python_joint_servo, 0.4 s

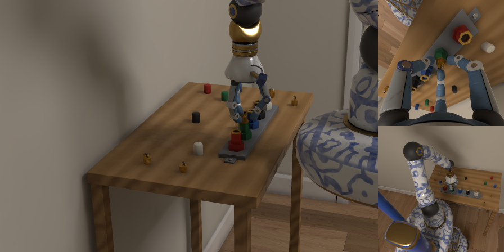R joints -38 23 -50 135 32 34 -49, 376 -39 72, 1 0 -100, 98 19 1, 28, tips 0 -22 146, 19 11 146, -19 11 146. Torso joints 511. Base. Camera -12 1306 625, 34 -86 -38, -93 -35 -3
arm.servo_j([-0.661, 0.393, -0.876, 2.357, 0.565, 0.591, -0.853])
arm.gripper.move(0.028)
arm.move_thumb(0.000, -0.022, 0.146)
arm.move_index(0.019, 0.011, 0.146)
arm.move_middle(-0.019, 0.011, 0.146)
torso.move(0.511)
base.move(0.000, 0.000, 0.000)

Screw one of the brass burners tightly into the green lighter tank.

arm.servo_j([-0.470, 0.327, -0.654, 2.353, 0.387, 0.552, -1.519])
